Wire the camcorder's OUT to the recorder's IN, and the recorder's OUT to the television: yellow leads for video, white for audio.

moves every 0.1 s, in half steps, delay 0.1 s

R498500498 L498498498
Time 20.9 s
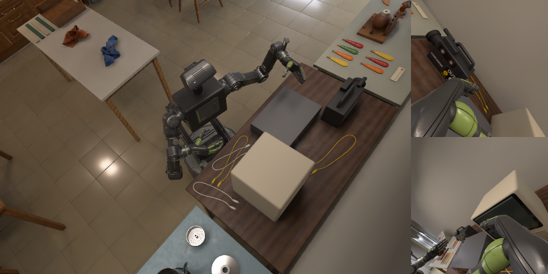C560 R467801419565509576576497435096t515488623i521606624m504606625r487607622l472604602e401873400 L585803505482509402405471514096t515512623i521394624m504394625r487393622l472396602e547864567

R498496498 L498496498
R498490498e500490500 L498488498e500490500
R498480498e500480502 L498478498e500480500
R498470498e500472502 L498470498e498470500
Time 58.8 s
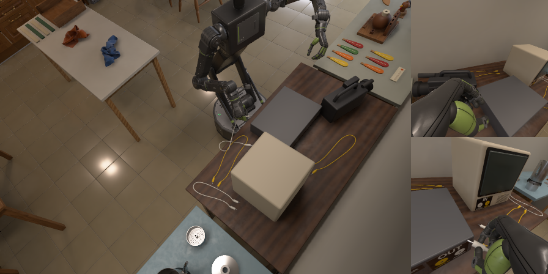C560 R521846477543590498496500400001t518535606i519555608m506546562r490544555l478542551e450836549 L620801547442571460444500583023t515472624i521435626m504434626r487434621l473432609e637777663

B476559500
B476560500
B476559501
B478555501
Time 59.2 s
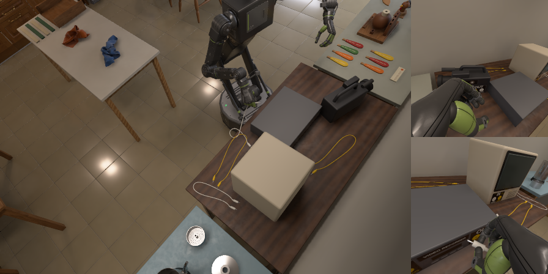C560 R537845501542591498496500400001t518535606i519555608m506546562r490544555l478542551e465836572 L637801571442571460444500583023t515472624i521435626m504434626r487434621l473432609e653777686

B479551500
B481546500
B484539500
B487532500
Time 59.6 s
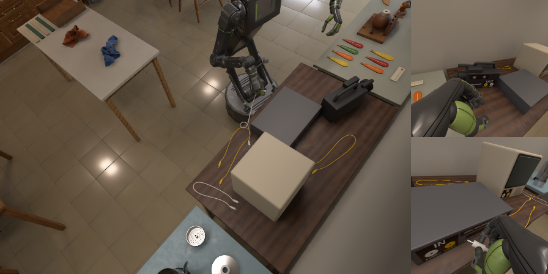C560 R550845520542591498496500400001t518535606i519555608m506546562r490544555l478542551e478836591 L649801590442571460443500582023t515472624i521435626m504434626r487434621l473432609e665777705

B490524500
B494516500
B497507500
hold
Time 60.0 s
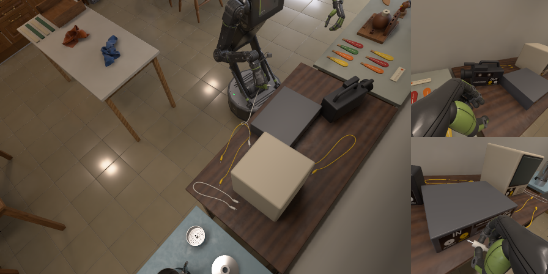C560 R554845527542591498496500400001t518535606i519555608m506546562r490544555l478542551e482836598 L654801597442571460443500582023t515472624i521435626m504434626r487434621l473432609e670777712

hold
hold
hold
hold
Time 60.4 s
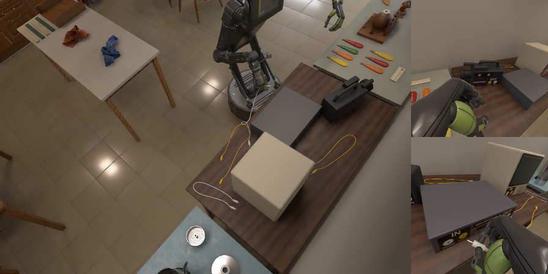C560 R554846526543590498496500400001t518535606i519555608m506546562r490544555l478542551e482836598 L653801596442571460443500582023t515472624i521435626m504434626r487434621l473432609e670777712

hold
hold
hold
R500506502500510500500
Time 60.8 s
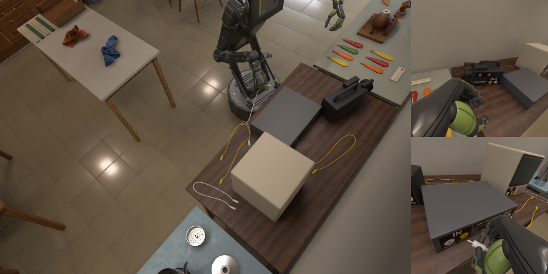C560 R554845526543590498496500400001t518535606i519555608m506546562r490544555l478542551e482836598 L653801596442571460443500582023t515472624i521435626m504434626r487434621l473432609e670777712

R503514505500522502500
R507520507499530504500
R509524509501536504500
R510530512501544506500e555516522
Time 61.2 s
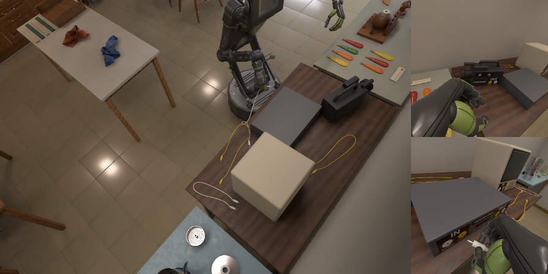C560 R555850527539591490474500403001t518535606i519555608m506546562r490544555l478542551e491840603 L653801596442571460443500582023t515472624i521435626m504434626r487434621l473432609e670777712

R510534512501548506500e546510505
R511532510501550504500e538506489
R511534510503548505500e535502479
R517536509503536505500e531500480
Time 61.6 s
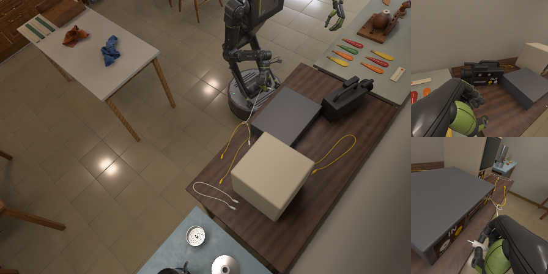C560 R558858529529593479441500419001t518535606i519555608m506546562r490544555l478542551e500842602 L653801596442571460443500582023t515472624i521435626m504434626r487434621l473432609e670777712

R521538507502524502500e529500492
R518534505500512500500e515500492
R514526504e498498484
R506514501e494496485
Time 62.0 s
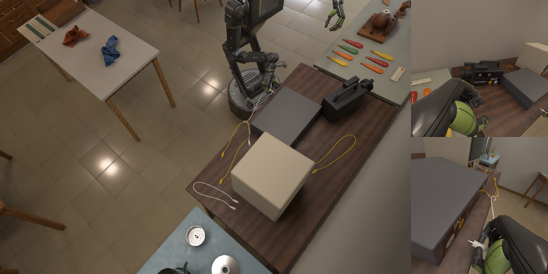C560 R563865530526594476432500427001t518535606i519555608m506546562r490544555l478542551e503842600 L653802596442571460443500582023t515472624i521435626m504434626r487434621l473432609e670777712

R500504500502500500500
hold
hold
hold
R502498498500498500500
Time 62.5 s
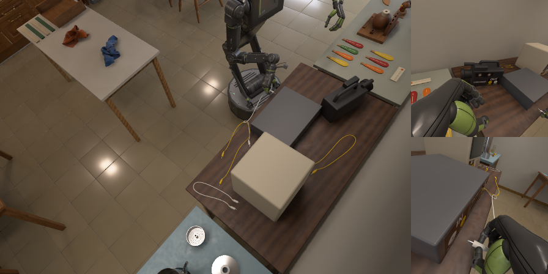C560 R563866530525594476432500427001t518535606i519555608m506546562r490544555l478542551e504841599 L653801596442571460443500582023t515472624i521435626m504434626r487434621l473432609e670777712

R507498497
R507498495502498502500
R507498495504498503500
R509500495504498503500
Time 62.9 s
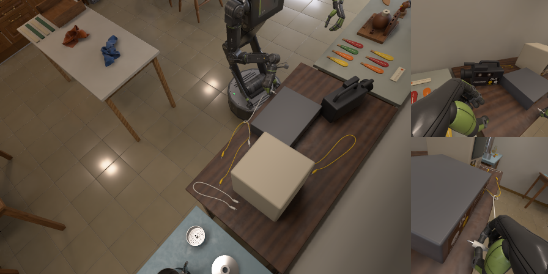C560 R564866529525594478433500426001t518535606i519555608m506546562r490544555l478542551e506841597 L653801596442571460443500582023t515472624i521435626m504434626r487434621l473432609e670777712

R509500495502498502500
R507498495502498502500
R507498495502498502500
R507498495
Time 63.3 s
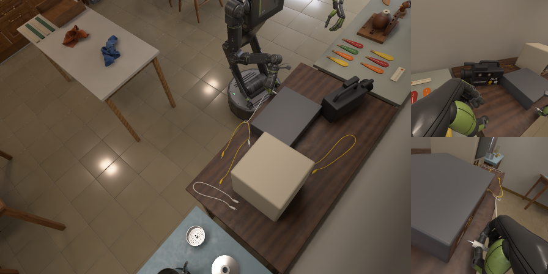C560 R567866528523595480434500425001t518535606i519555608m506546562r490544555l478542551e508841595 L653801596442571460443500582023t515472624i521435626m504434626r487434621l473432609e670777712

R507498495500498500500
R507498495
R505498495
R503498494500500500500
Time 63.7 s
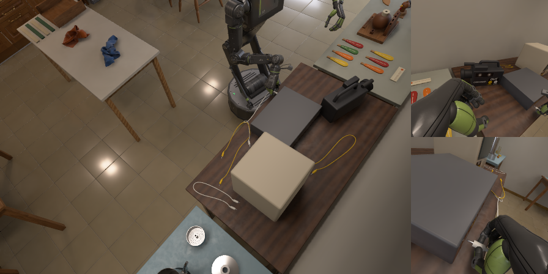C560 R569866527523595480435500424001t518535606i519555608m506546562r490544555l478542551e510840594 L653801596442571460443500582023t515472624i521435626m504434626r487434621l473432609e670777712

R503498494
R503498496
R503500496
hold
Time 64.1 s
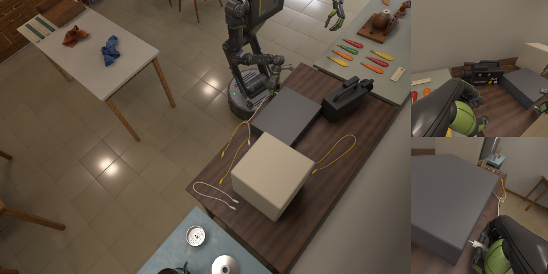C560 R570866526523595480435500424001t518535606i519555608m506546562r490544555l478542551e511840594 L653801596442571460443500582023t515472624i521435626m504434626r487434621l473432609e670777712

R500498498t501514493i503486490
Rt502517491i504483488
Rt503520488i505481485
Rt503524485i505478482
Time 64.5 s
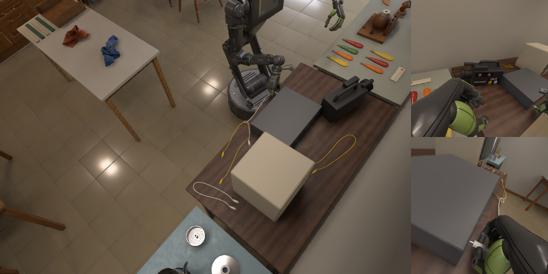C560 R570866526523595480435500424001t517535606i519555608m506546562r490544555l478542551e511840593 L653801596442571460443500582023t515472624i521435626m504434626r487434621l473432609e670777712

R503498496500502500500t504526482i506476479
R507498493500504500500t504527481i506475478
R512496490500506500500
R512496490500506500500
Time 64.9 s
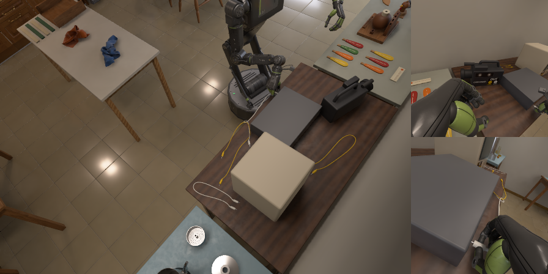C560 R571866525522595480434500425000t517536606i519556608m506546562r490544555l478542551e514840593 L653801596442571460443500582023t515472624i521435626m504434626r487434621l473432609e670777712

R512496488500504500500
R516496488500504498500
R514496488500504498500
hold
